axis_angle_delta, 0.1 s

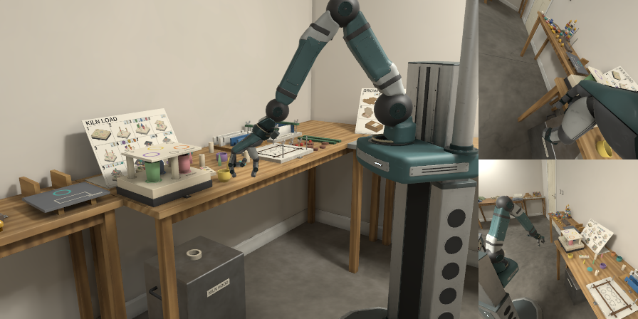R 526 -99 927, 0 0 -100, 97 -24 0, 31, tips 15 15 124, 15 78 125, 6 44 75. Base. Camera 748 1214 1326, -15 -96 -25, -99 16 -3

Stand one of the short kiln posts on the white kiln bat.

position: 0.0 0.0 0.0; gripper: 3.1; thumb: 0.0 0.0 0.0; index: 0.0 0.0 0.0; middle: 0.0 0.0 0.0
base: 0.0 0.0 -2.1
